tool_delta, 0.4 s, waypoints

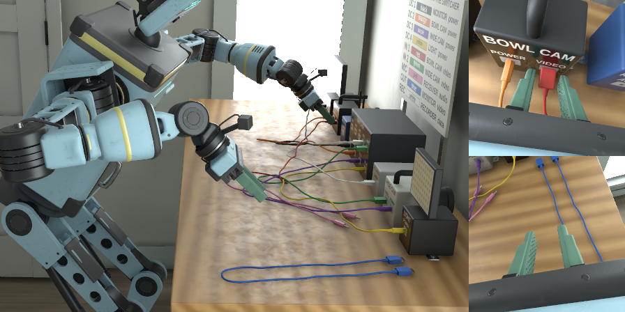R 71 526 1301, 71 71 3, 3 0 -100, 30. L 342 629 2221, 70 72 1, 3 -1 -100, 32. Base. Camera 679, 1 33 94, 100 -4 0

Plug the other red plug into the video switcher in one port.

R500500500 L501504456497500503500 B500500500
